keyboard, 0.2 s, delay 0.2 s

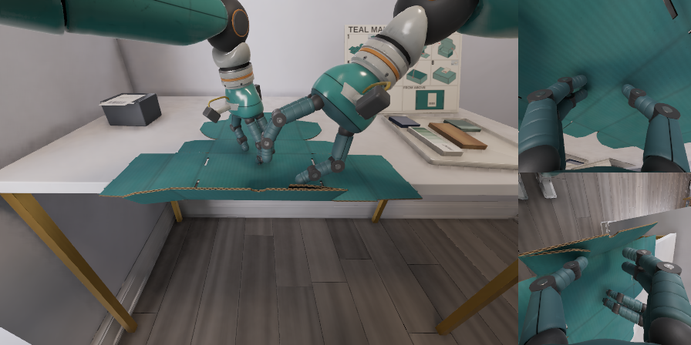R 41 159 256, -62 78 -11, -79 -61 12, 49, tips 0 -34 146, 12 33 146, -12 33 147. L -13 220 414, 16 98 9, -62 3 79, 49, tips 0 34 145, 12 -33 146, -12 -33 147. Base. Head 0 34. Camera 241, 0 56 83, 100 0 0

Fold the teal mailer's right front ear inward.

R> d2 r6 w5 i1 L> r2 z4
